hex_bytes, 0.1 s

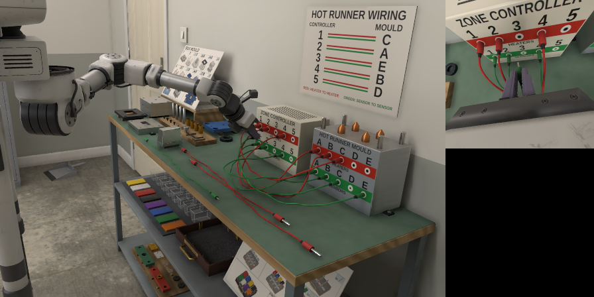R 122 381 1273, 55 71 43, 60 2 -80, 11. Base. Camera 505, 1 32 95, 100 -3 0

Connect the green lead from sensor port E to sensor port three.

7E48188CA7B27FD845FF6800800800
